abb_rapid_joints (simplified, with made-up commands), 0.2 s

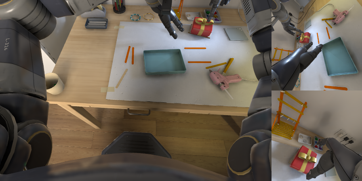R joints 29 84 -56 47 41 -73 29, 733 -322 118, 7 -2 -100, 95 -31 7, 96, tips 15 -13 123, 24 106 124, 6 106 125, -10 42 61, -22 40 56. L joints 9 100 -82 69 92 -73 -6, 539 -58 131, 4 21 -98, -42 89 17, 49, tips 68 -88 87, 34 -145 95, 5 -157 97, -23 -148 93, -49 -124 82. Torso joints 380. Camera 98 3 476, 46 3 -89, 6 -100 0
T_ROB_R: MoveAbsJ [29.0,83.6,-56.2,47.3,41.4,-72.7,28.9], v10, fine, tool0;
T_ROB_R: g_MoveTo 96.0;
T_ROB_R: Set_thumb [15.3,-13.0,122.7];
T_ROB_R: Set_index [24.1,106.1,123.8];
T_ROB_R: Set_middle [6.1,105.9,125.2];
T_ROB_R: Set_ring [-9.7,41.7,60.9];
T_ROB_R: Set_little [-21.6,39.6,55.9];
T_ROB_L: MoveAbsJ [8.9,99.7,-82.0,69.3,91.6,-73.2,-5.7], v10, fine, tool0;
T_ROB_L: g_MoveTo 48.6;
T_ROB_L: Set_thumb [68.5,-87.6,87.0];
T_ROB_L: Set_index [34.1,-145.1,94.6];
T_ROB_L: Set_middle [5.3,-157.3,97.5];
T_ROB_L: Set_ring [-23.0,-148.1,93.3];
T_ROB_L: Set_little [-49.4,-123.6,81.8];
Set_torso [379.9];

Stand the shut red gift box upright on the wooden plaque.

T_ROB_R: MoveAbsJ [36.9,83.0,-55.8,59.7,45.2,-78.2,27.6], v300, fine, tool0;
T_ROB_R: Set_thumb [15.2,-12.8,122.7];
T_ROB_R: Set_index [24.1,106.9,123.9];
T_ROB_R: Set_middle [6.0,105.5,125.2];
T_ROB_R: Set_ring [-9.7,39.5,64.6];
T_ROB_R: Set_little [-20.7,38.4,58.1];
T_ROB_L: MoveAbsJ [8.9,99.7,-82.0,69.4,91.6,-73.2,-5.7], v10, fine, tool0;
T_ROB_L: g_MoveTo 49.1;
T_ROB_L: Set_thumb [68.0,-87.1,87.3];
T_ROB_L: Set_index [34.6,-145.8,92.9];
T_ROB_L: Set_middle [6.0,-158.0,96.8];
T_ROB_L: Set_ring [-23.0,-148.9,92.9];
T_ROB_L: Set_little [-49.6,-123.3,82.4];
